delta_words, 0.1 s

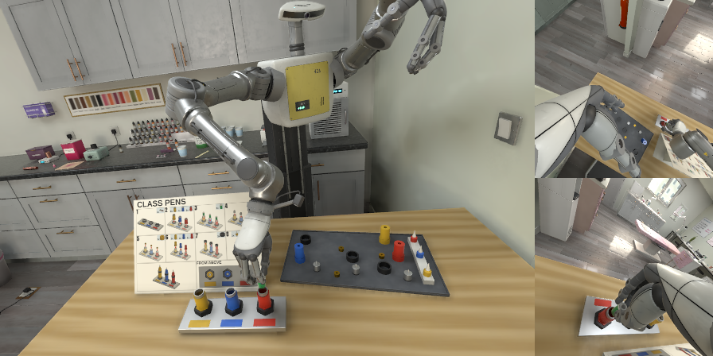R -74 467 493, 1 100 0, -49 1 -87, 9, tips 16 36 134, 26 60 135, 6 63 135, -11 47 60. L 251 7 603, -67 73 13, -52 -59 62, 104, tips 9 10 133, 25 -112 135, 6 -113 135, -11 -113 131. Base. Camera 593, -5 40 91, 99 12 0

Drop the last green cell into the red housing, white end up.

R left 1 down 3 near 1 tipaway 0 close 9t498515495i499492497m500493497r500500500 L right 1 B500500500
